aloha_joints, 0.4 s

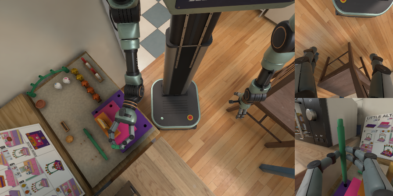R joints -30 2 77 -156 -45 -105, 371 -317 951, 96 -27 1, -27 -96 0, 11, tips 0 -17 145, 12 11 146, -12 12 147. L joints -7 6 28 -2 -24 2, 143 334 624, -3 12 -99, -100 1 4, 126, tips 0 75 145, 12 -74 147, -12 -74 147. Torso joints 930. Base. Camera 386 -156 1592, -30 -6 -95, 1 100 -7
[-0.116, 0.110, 0.492, -0.036, -0.412, 0.032, 1.00, 0.000, 0.075, 0.145, 0.012, -0.074, 0.147, -0.012, -0.074, 0.147, -0.526, 0.040, 1.346, -2.727, -0.791, -1.838, 0.09, 0.000, -0.017, 0.145, 0.012, 0.011, 0.146, -0.012, 0.012, 0.147, 0.930, 0.000, 0.000, 0.000]

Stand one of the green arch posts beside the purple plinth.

[-0.116, 0.110, 0.492, -0.035, -0.411, 0.032, 1.00, 0.000, 0.075, 0.145, 0.012, -0.074, 0.147, -0.012, -0.074, 0.147, -0.516, 0.041, 1.315, -2.731, -0.800, -1.821, 0.00, 0.000, -0.012, 0.143, 0.012, 0.006, 0.144, -0.012, 0.009, 0.146, 0.930, 0.000, 0.000, 0.000]
